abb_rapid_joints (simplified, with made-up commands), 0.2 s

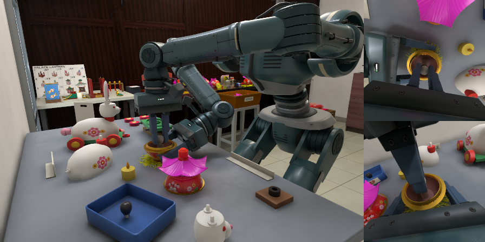R joints 91 -8 -126 88 -151 88 128, 539 43 22, 91 -16 -38, -16 -99 1, 84. L joints 94 13 -101 71 -83 83 -42, 536 45 60, 0 0 -100, 99 -14 0, 18. Torso joints 256. Base. Camera 798 576 262, -51 -82 -26, -85 53 -3
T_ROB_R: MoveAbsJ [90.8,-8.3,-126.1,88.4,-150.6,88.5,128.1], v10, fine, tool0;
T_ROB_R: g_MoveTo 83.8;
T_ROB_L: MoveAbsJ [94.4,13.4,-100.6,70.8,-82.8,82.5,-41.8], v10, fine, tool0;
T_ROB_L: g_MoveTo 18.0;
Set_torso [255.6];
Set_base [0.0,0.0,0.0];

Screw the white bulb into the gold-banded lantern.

T_ROB_R: MoveAbsJ [90.7,-8.6,-126.1,88.4,-150.7,88.5,128.1], v10, fine, tool0;
T_ROB_R: g_MoveTo 73.9;
T_ROB_L: MoveAbsJ [94.0,13.0,-100.8,70.1,-82.7,82.4,-70.1], v20, fine, tool0;
T_ROB_L: g_MoveTo 10.7;
Set_torso [256.6];
Set_base [-0.1,0.0,0.0];
